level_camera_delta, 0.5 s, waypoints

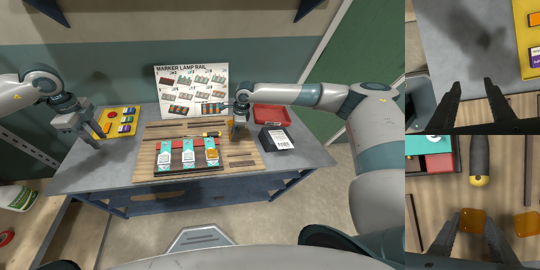R 167 549 472, 0 100 0, 12 0 99, 47. L -416 430 340, 0 100 0, -11 0 99, 45. Base. Camera 578, 0 76 66, 100 0 0

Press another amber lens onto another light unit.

R459415479501519500490 L500500500500500500500 B500500500
